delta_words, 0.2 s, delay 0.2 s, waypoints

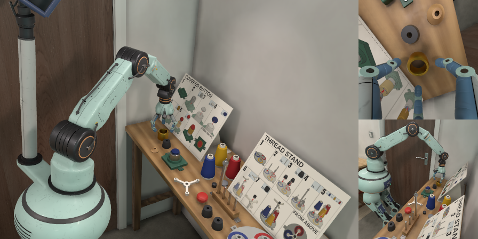R -6 984 1520, 0 100 0, -88 1 47, 80, tips 0 -49 147, 41 24 146, -42 24 147. Base. Camera 1051, 4 52 85, 100 -8 0

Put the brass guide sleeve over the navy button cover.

R down 25 tipaway 0 close 9t500505499i496497499m504498499 B499500500
